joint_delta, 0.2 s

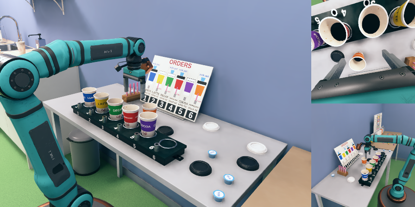R joints -31 -18 110 1 88 8, 413 217 168, -1 1 -100, -39 92 1, 108. Base. Camera 60 -871 572, 37 85 -37, 92 -39 2

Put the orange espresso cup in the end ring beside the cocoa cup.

R550550487496462451500 B500500500
